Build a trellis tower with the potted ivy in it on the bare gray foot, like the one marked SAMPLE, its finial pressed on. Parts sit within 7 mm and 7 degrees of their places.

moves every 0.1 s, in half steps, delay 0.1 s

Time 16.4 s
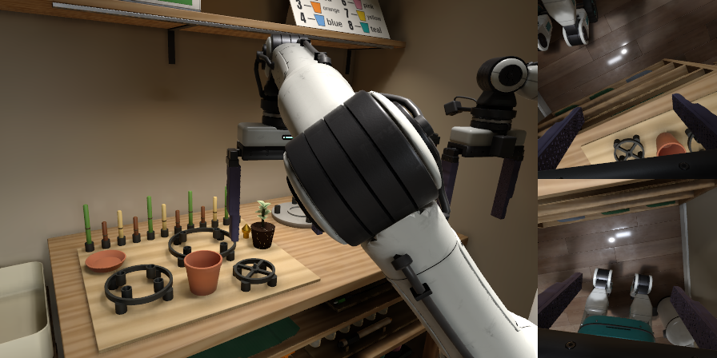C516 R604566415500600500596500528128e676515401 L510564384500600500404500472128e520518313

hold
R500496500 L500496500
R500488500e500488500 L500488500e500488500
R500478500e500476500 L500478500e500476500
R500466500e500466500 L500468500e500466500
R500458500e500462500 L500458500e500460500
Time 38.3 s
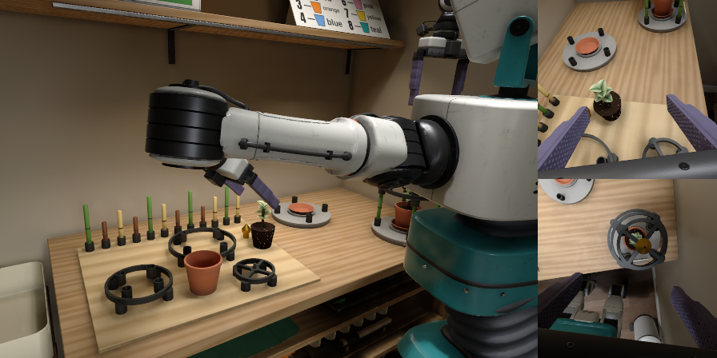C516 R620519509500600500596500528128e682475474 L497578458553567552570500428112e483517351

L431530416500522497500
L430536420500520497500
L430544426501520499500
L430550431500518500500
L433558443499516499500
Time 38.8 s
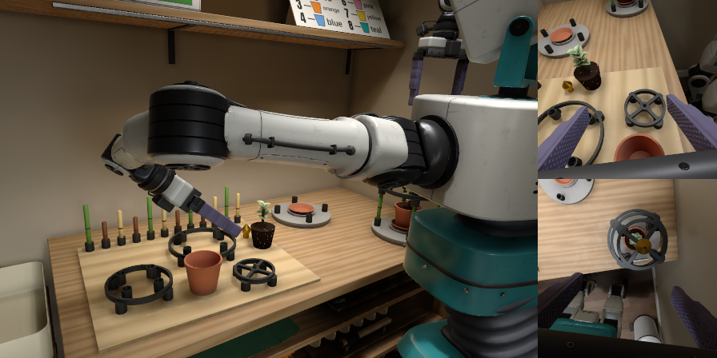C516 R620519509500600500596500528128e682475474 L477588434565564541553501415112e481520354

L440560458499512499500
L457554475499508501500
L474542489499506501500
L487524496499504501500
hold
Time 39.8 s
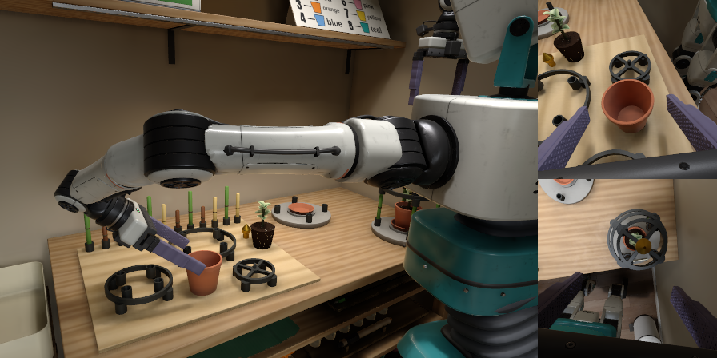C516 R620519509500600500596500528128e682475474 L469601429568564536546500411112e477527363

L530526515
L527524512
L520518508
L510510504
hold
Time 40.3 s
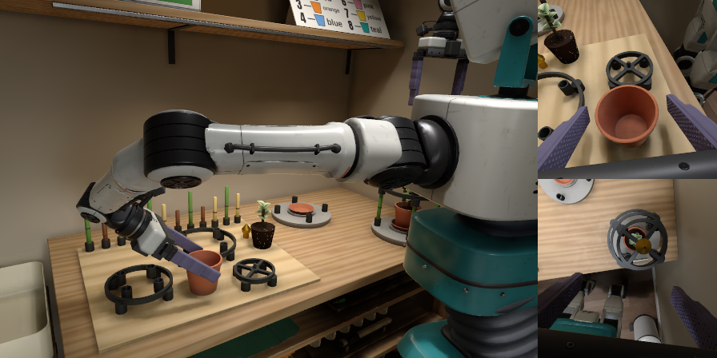C516 R620519509500600500596500528128e682475474 L475607432568564535546500411112e477527363

hold
L500500500500500500464
hold
hold
hold
hold
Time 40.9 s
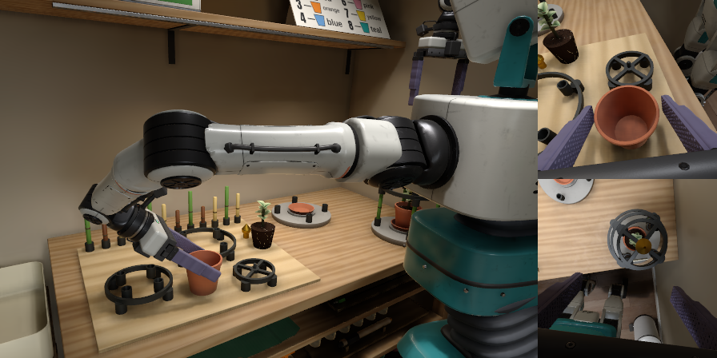C516 R620519509500600500596500528128e682475474 L475607432568564536546500411083e477527363

hold
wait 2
L499484501500500500490
L499466504
L499444513501498501500
L500430525
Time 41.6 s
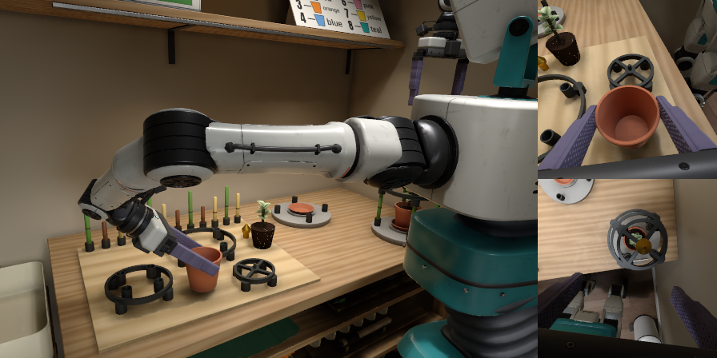C516 R620519509500600500596500528128e682475474 L475600433567564536547500412083e478525361

L502418544500496500500
L503414562500494497500
L509420573501494499500
L515428582501494499500
L519436589501494499500
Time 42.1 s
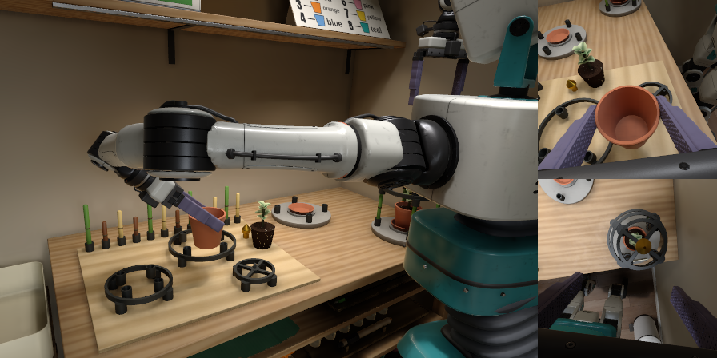C516 R620519509500600500596500528128e682475474 L476581448566565539551500414083e477526364

L524446593500494500500
L528454597500492500500
L532462599503492500500
L536470600503492500500
L541478601501490499500e494514567
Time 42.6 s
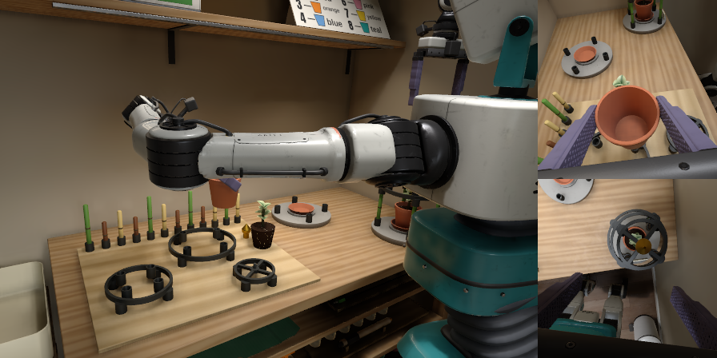C516 R620519509500600500596500528128e682475474 L484568474563565542556500417083e474533380

L543486601501490499500e498508565
L546492599501490501500
L551500597501490501500
L553504597501490499500
L555512596501490499500
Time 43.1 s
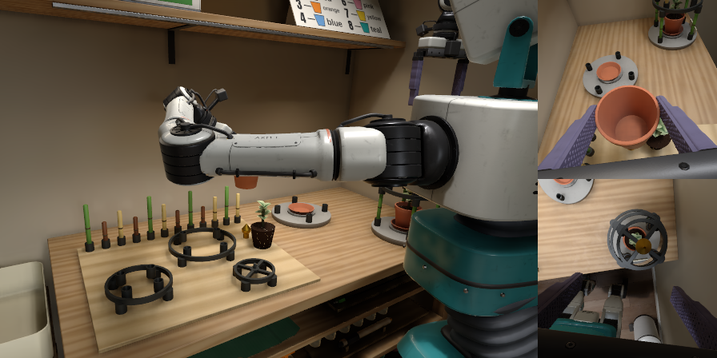C516 R620519509500600500596500528128e682475474 L498565504560564548563500423083e474536399

L556518591501490501500
L559524588501490501500
L562530586500488500500
L562536583500488500500
L562542580501490501500
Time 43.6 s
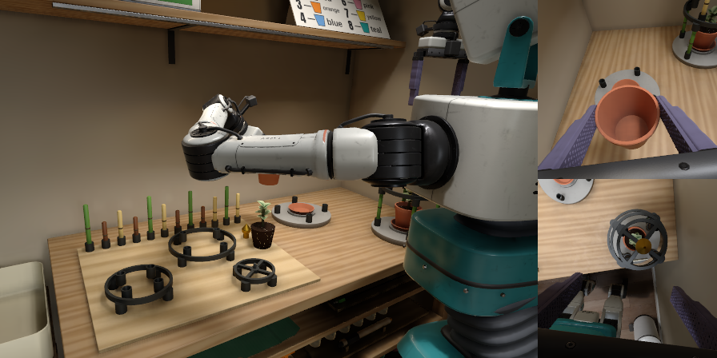C516 R620519509500600500596500528128e682475474 L515572528555564554570499429083e480540418

L563546576501490501500
L564552571500490500500
L564558566501490499500
L563562559500490500500
L554562548501492501500
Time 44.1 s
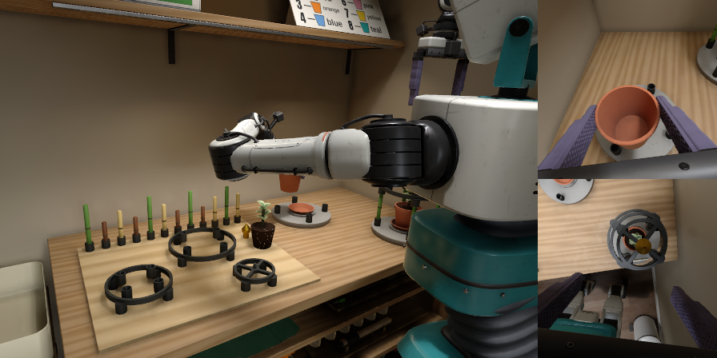C516 R620519509500600500596500528128e682475474 L531585546550564558576500435083e491546434

L543558536501494501500
L527550524
L514538511500496500500
L506522503
hold
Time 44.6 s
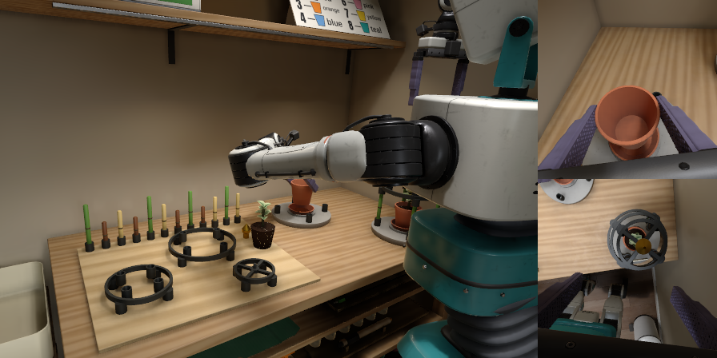C516 R620519509500600500596500528128e682475474 L539597554547564560579500438083e496550438

hold
hold
L499504499
L499510499
L499514499499500499500
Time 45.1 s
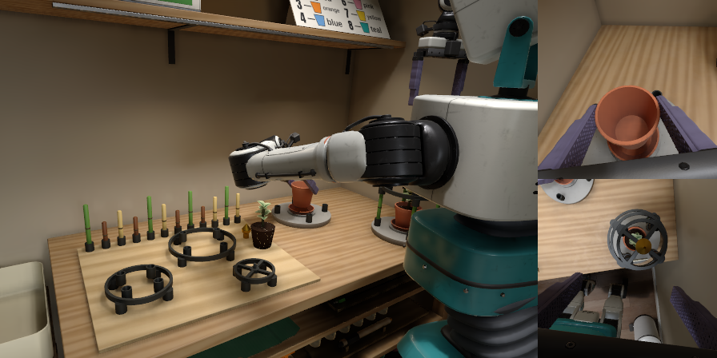C516 R620519509500600500596500528128e682475474 L539599553547564560579500438083e497551438

L500516500
L500516500
L500516500
L500514500
L500512500
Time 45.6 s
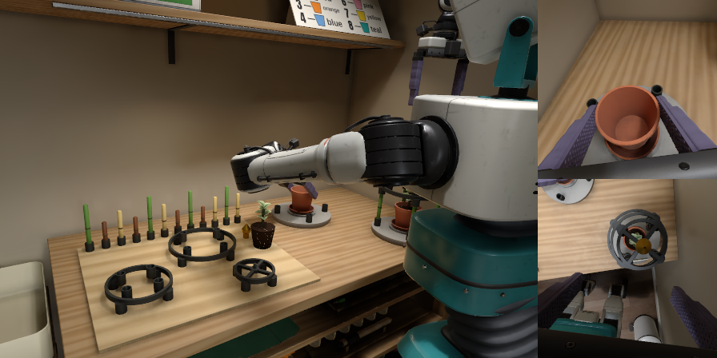C516 R620519509500600500596500528128e682475474 L540603553548564560579499438083e498553439

L500508500
hold
hold
L500502500499500501517
hold
hold
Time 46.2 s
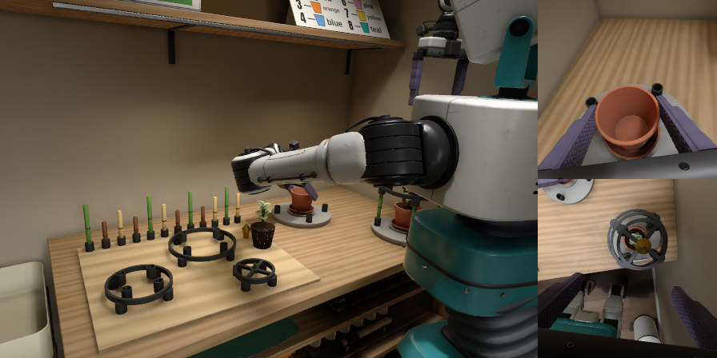C516 R620519509500600500596500528128e682475474 L540604554547565560579500438083e498553439

hold
hold
hold
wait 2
L494488494
L489472486
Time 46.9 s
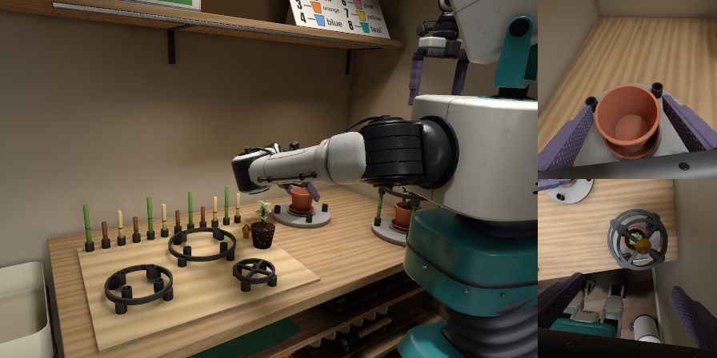C516 R620519509500600500596500528128e682475474 L539603553547565560579499438100e497553438

L480456475
L473446465500502500466
L461444445
L453450428501504499500e444474426
L450456417501506499500
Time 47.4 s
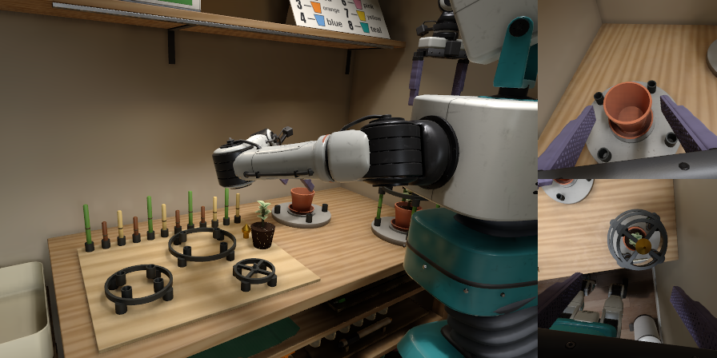C516 R620519509500600500596500528128e682475474 L529589538548564560578500437066e486546426

L452458414501508499500
L457458413501510499500
L458460409500512497500
L459464407500514497500
L458468406501516496500
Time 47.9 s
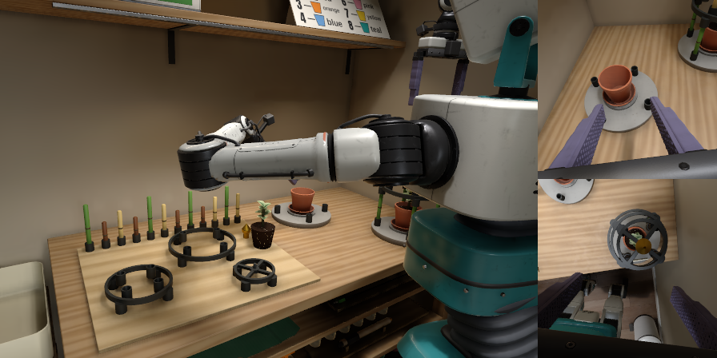C516 R620519509500600500596500528128e682475474 L518578516553563557573501431066e476541403

L458476403501518496500
L457486404501518496500
L452502409503520494500
L448520413503520494500
L448538430501520496500
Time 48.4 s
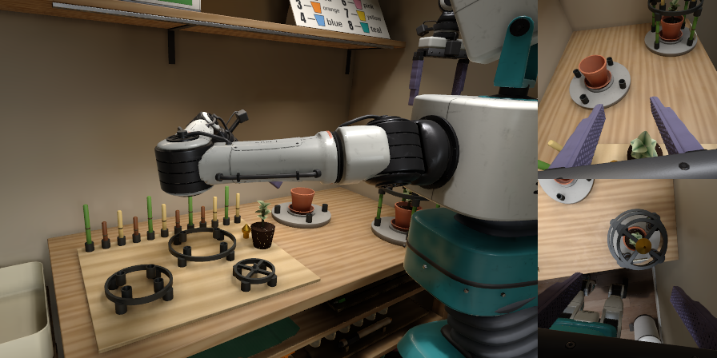C516 R620519509500600500596500528128e682475474 L505577491564559549560500420066e474537384

L453550451503518497500
L469550472501512499500
L481540485499508499500
L491522494499504499500
hold
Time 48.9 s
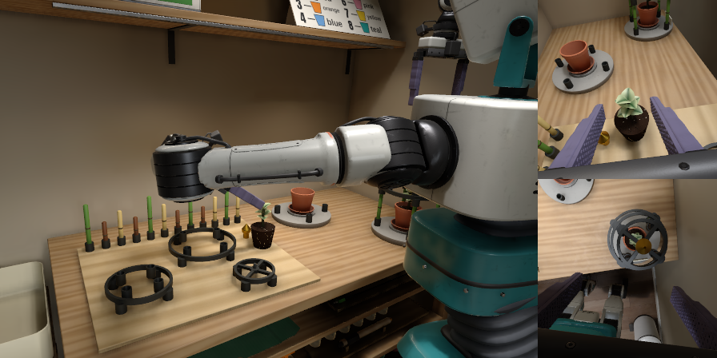C516 R620519509500600500596500528128e682475474 L498587483570557543552500415066e474539384

L500502500
hold
L501502501
L509508506
L518514510
L528520514
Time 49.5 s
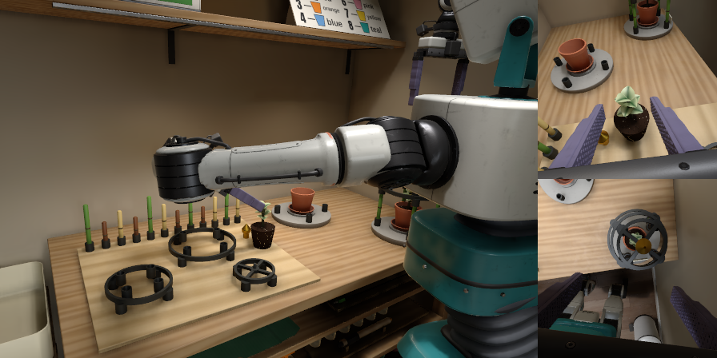C516 R620519509500600500596500528128e682475474 L500590485570557542552500415066e474540384

L533524518
L533526518
L531526519
L526522517e500502514
L519516513e500500511
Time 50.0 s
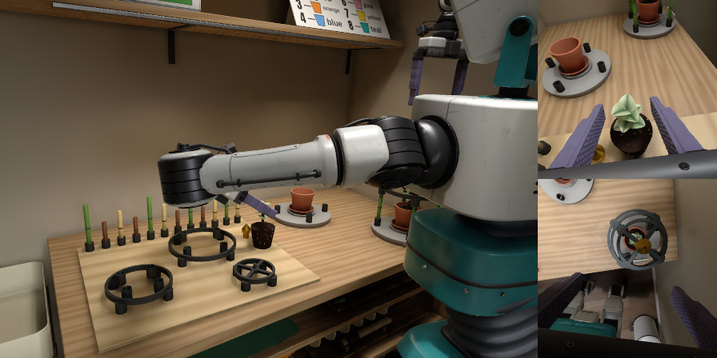C516 R620519509500600500596500528128e682475474 L508596489570557542552500414066e474543388

L510506507
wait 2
L499500499500500500460
L500500500500500500460
L500500500500500500460
hold
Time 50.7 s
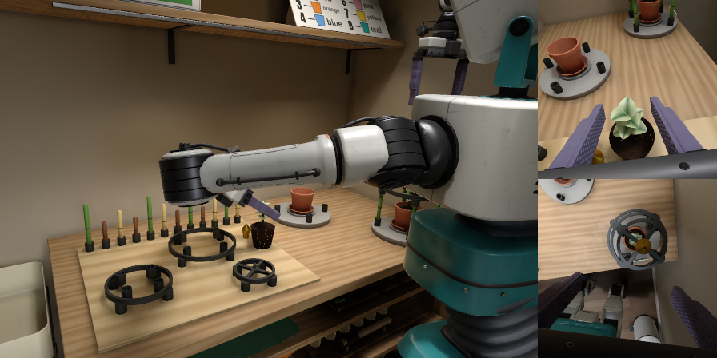C516 R620519509500600500596500528128e682475474 L509597490570557542552500415060e474543389

hold
L500500500500500500460
L500500500500500500490
L500500500500500500490
L500500500500500500490
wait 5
L500486500
L504470504
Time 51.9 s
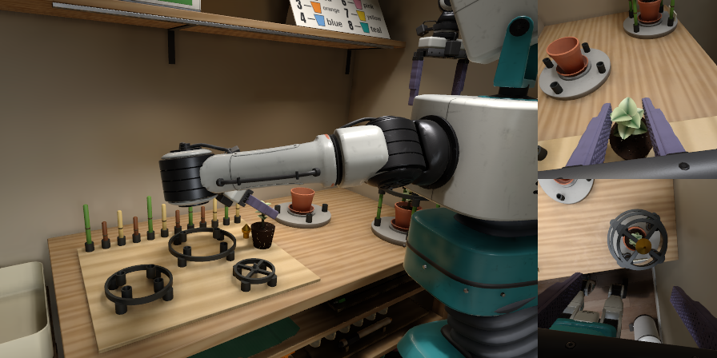C516 R620519509500600500596500528128e682475474 L509596490570557542552500415043e474543389

L520460522501494501500
L536456543500486500500
L546450562500482500500
L547446574501478499500
L543444584501476499500
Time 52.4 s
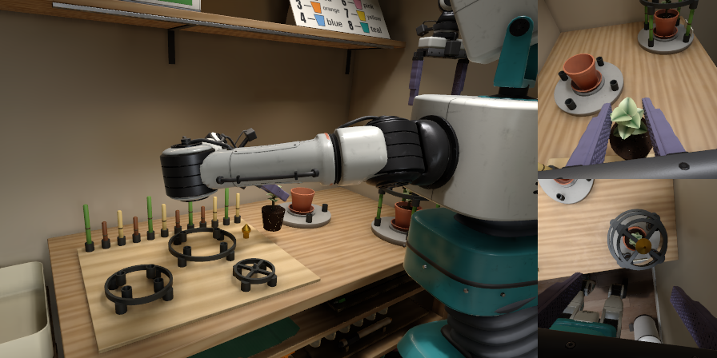C516 R620519509500600500596500528128e682475474 L519583503564558551562500422043e474541393

L538444587500478500500
L532446590500482500500
L529452593501482499500
L529460596503484500500
L532470599501488501500
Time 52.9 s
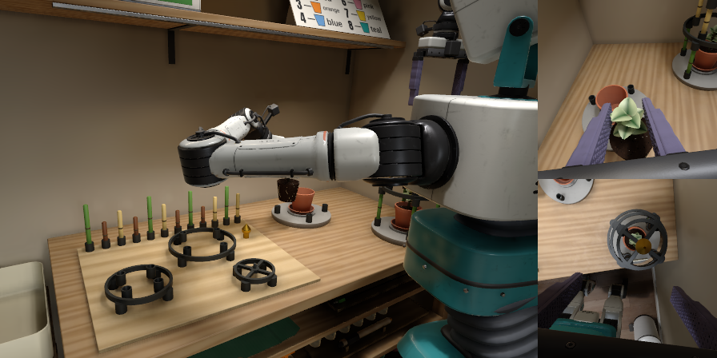C516 R620519509500600500596500528128e682475474 L528570528554557561575500434043e478540413

L535484599500492500500
L539498594500492500500
L540510582e545492572
L537518565e542498558
L529520545503498500500
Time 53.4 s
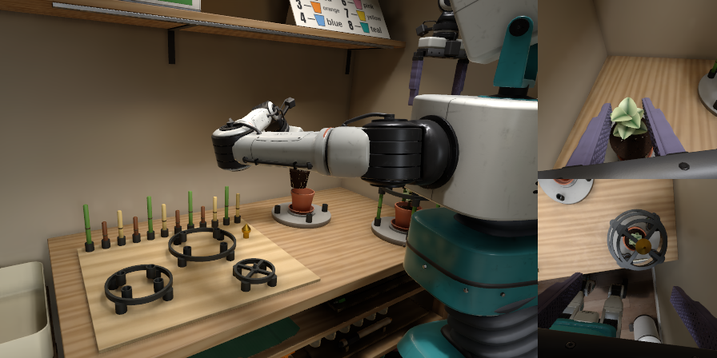C516 R620519509500600500596500528128e682475474 L539570553551558564578500437043e490539435

L520522528
L509514511500498500500
hold
L499500499
hold
